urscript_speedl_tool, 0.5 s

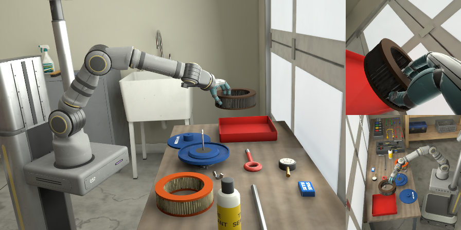R 171 308 1253, 30 92 26, 70 -40 59, 22, tips 13 20 104, 17 54 105, 3 55 106. Base. Camera 495, -2 27 96, 100 8 0

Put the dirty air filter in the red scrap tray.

speedl(in_tool([0.019, 0.084, 0.086, 0.01, 0.03, -0.08]), a=5)
rq_move(233)
set_thumb([0.000, 0.000, 0.000])
set_index([0.000, 0.000, 0.000])
set_middle([0.000, 0.000, 0.000])
set_base([0.000, 0.000, 0.000])
